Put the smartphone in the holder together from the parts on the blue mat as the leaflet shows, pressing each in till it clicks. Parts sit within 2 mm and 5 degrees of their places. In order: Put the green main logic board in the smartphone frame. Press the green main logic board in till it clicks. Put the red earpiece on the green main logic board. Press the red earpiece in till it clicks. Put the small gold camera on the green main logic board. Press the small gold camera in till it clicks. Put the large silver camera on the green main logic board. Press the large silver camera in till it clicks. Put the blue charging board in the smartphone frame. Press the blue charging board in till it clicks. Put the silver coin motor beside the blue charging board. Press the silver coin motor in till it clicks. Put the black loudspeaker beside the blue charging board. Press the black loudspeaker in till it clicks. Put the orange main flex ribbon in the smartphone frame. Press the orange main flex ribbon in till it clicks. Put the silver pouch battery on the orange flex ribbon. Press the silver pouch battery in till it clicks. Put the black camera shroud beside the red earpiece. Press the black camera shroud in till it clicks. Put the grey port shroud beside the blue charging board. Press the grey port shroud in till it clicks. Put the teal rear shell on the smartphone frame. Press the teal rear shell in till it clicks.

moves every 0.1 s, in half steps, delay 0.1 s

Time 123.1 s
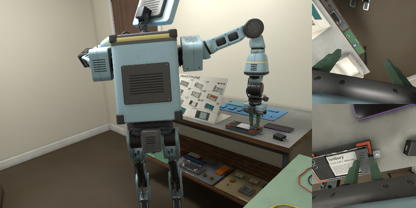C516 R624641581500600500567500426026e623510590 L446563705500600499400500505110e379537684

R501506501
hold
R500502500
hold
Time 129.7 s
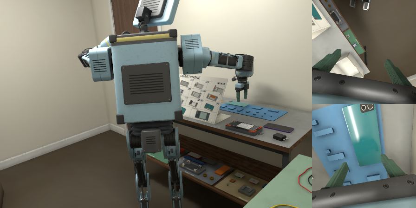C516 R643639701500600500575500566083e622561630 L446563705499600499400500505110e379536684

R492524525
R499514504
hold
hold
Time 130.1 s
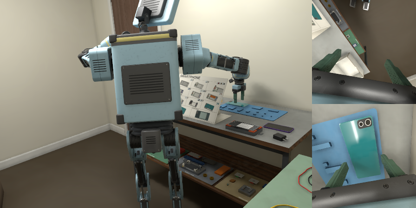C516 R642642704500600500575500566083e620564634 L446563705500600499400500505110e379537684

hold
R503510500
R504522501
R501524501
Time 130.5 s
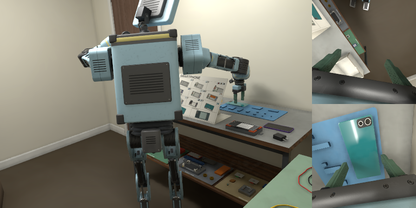C516 R642644704500600500575500566083e620565635 L446563705500600499400500505110e379537684

R501520501
R500514500
R500508500
R500504500
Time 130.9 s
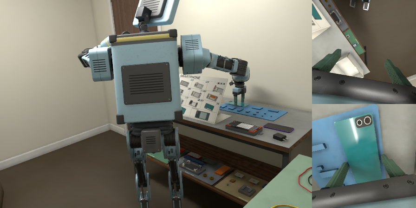C516 R642647704500600500575500566083e619567636 L446563705500600499400500505110e379537684

hold
R500502500
R500502500500502500488
hold
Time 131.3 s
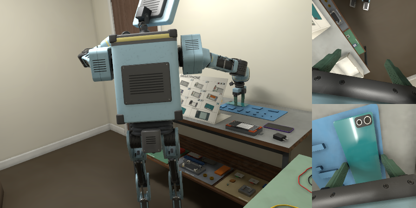C516 R642648704500600500576500565076e619567636 L446563705500600499400500505110e379537684

R500500500500500500500
hold
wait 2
R500488500
R500472497
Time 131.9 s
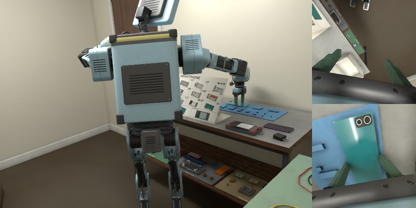C516 R642647704500600500576500565075e619566635 L446563705500600499400500505110e379537684

R503454476
R507446447
R511458413
R513476389
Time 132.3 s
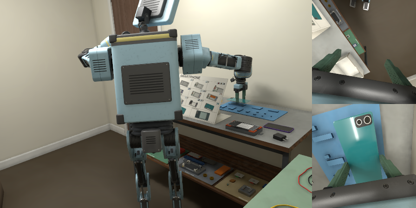C516 R644637694501600500576499565075e625557623 L446563705500600499400500505110e379537684

R516490377
R515496374
R514500373
R510500375500498500500
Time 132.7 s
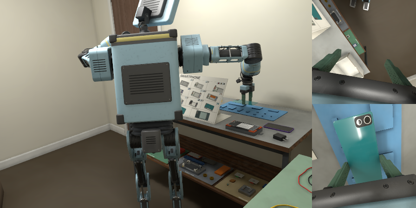C516 R647636667500600500576500565075e629538605 L446563705500600499400500505110e379537684

R503500374e491416449
R495500373e487428451
R484500376e483432458
R475500378e481436467
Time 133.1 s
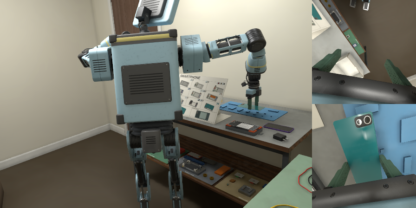C516 R645636640500600501575500566075e627521595 L446562705500600499400500505110e379536684

R462502380e480442471
R452502385e480448477
R441502391e481454488
R435504396499498499500e486464498
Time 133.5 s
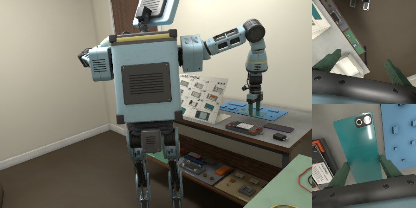C516 R635636614500600501575500566075e622509590 L446563705500600499400500505110e379537684

R435508407e487482475
R442512421499500501500e487502446
R462518447
R481518473
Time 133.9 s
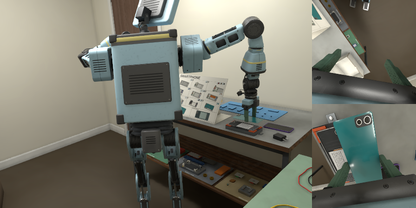C516 R624638598500600500575500566075e620508582 L446563705500600499400500505110e379537684

R492512491
hold
hold
hold
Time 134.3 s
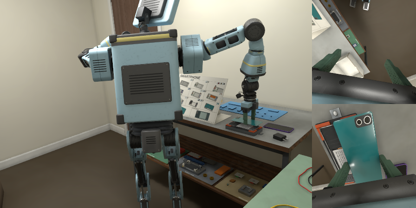C516 R623640597500600500575500566075e620510580 L446563705500600499400500505110e379537684

R488500487
R473502473
R467500468
R470502471
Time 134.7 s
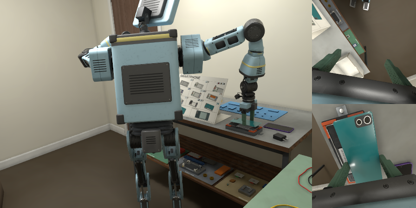C516 R618640592500600500575500567075e617510574 L446563705500600499400500505110e379537684

R482506481
R493512496
R500510500
R500506500
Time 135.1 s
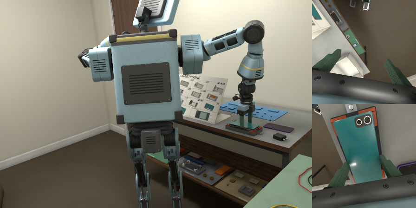C516 R616642590500600500575500566075e617512570 L446563705500600499400500505110e379537684

R500504500
hold
hold
hold
R500500500500500500510
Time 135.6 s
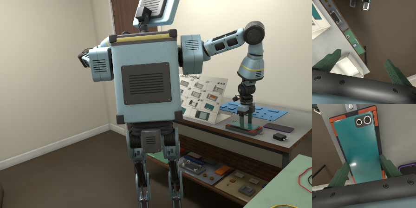C516 R616642590500600500575500566075e617513570 L446563705500600499400500505110e379537684

R500500500500500500506
hold
hold
R500498500
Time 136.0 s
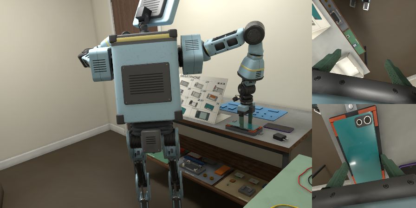C516 R616642590500600500575500566081e617513570 L446563705500600499400500505110e379537684

R500492500
R495490506
R484496515
R484500518
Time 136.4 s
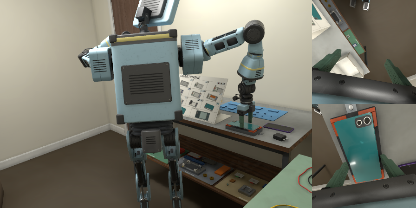C516 R615641591500600500575500566081e616512570 L446563705500600499400500505110e379537684

R492500509
R497500503
hold
R500500500500500500469
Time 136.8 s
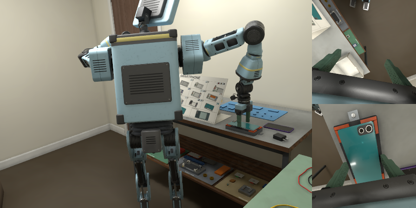C516 R613641593500600500575500566081e616513569 L446563705500600499400500505110e379537684

hold
hold
hold
hold
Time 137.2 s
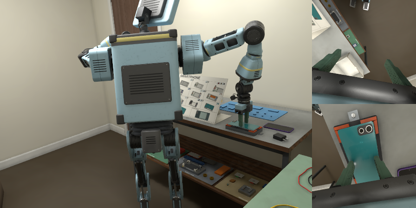C516 R613641593500600500575500566050e616513569 L446563705500600499400500505110e379537684

hold
R500504500
R500508500
R500512500
R500516500
